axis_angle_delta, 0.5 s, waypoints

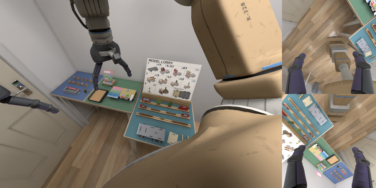R 389 -129 1317, 0 0 -100, 0 100 0, 126, tips 0 -74 146, 0 74 147. L 376 163 1306, 0 0 -100, 0 -100 0, 126, tips 0 75 146, 0 -74 147. Base. Head -35 48. Camera 80 -45 1567, 54 -39 -74, -58 -82 0

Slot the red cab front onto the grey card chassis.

right position: 0.3 -0.7 -1.0; rotation: 0.04 -0.85 0.52 0.1; gripper: 11.0; thumb: 0.0 1.2 0.0; index: 0.0 -1.2 0.0
left position: 0.0 0.1 0.0
base: 0.0 0.0 0.1
head: -0.5 0.0
